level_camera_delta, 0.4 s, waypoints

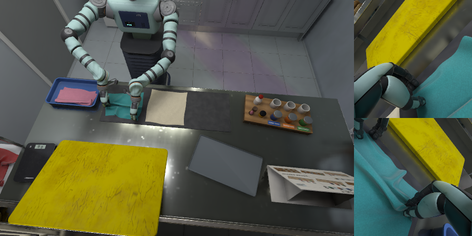R -434 1033 600, 0 100 -1, -9 -1 -100, 0, tips 12 33 106, 20 40 105, 4 42 106. L -252 1035 515, -1 99 -12, 9 12 99, 24, tips 12 -20 105, 18 -57 106, 4 -56 105. Base. Camera 1055, 1 90 44, 100 -1 0

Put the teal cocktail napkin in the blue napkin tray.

R500501499500500500500t502522492i496488495m500493496 L500502487494500500488t501495499i499502500m500500500 B500500500
